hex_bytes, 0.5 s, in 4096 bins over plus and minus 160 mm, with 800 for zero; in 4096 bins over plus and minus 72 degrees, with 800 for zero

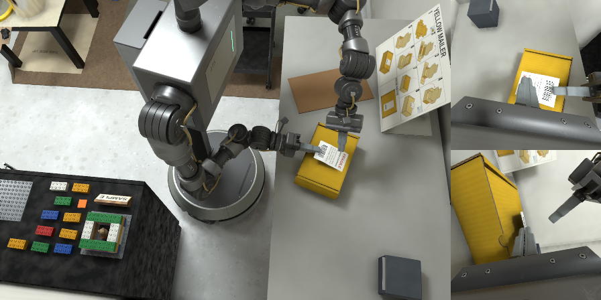R 244 1200 526, 97 13 -19, 12 -99 -6, 0. L 317 1133 503, 0 79 -61, -91 26 33, 0. Base. Camera 2101, -7 91 41, 100 7 0

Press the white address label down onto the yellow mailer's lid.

8007A17EF800800800FFF658836A6A7FA80480DFFF800800800
